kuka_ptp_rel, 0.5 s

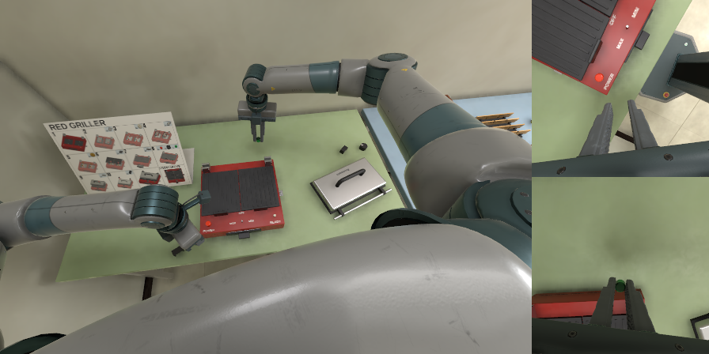R joints 72 31 -92 88 -106 78 -98, 639 -165 133, 1 0 -100, -38 -92 -1, 17. L joints 58 36 -95 142 55 -95 40, 322 134 146, 0 0 -100, -91 -42 0, 27. Torso joints 933. Base. Camera 119 -21 780, 46 -16 -87, -32 -95 0

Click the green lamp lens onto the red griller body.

R: PTP_REL {A1 -2.78, A2 4.70, A3 -2.19, A4 21.44, A5 -6.56, A6 2.81, A7 16.81}
R: GRIP(0.2)
L: PTP_REL {A1 0.01, A2 -0.01, A3 0.01, A4 -0.06, A5 0.03, A6 0.03, A7 -0.04}
